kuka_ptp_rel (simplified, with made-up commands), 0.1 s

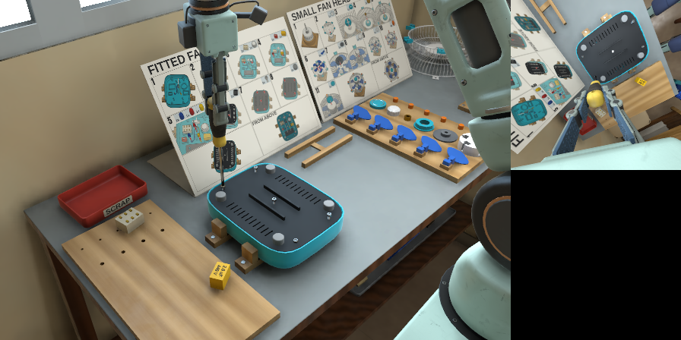R joints 12 33 10 83 -6 64 110, 584 -45 1030, 0 0 -100, -94 35 0, 31. Torso joints 372. Base. Camera -25 461 1469, 57 -57 -59, -71 -70 -1

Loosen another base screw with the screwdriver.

GRIP(21.8)
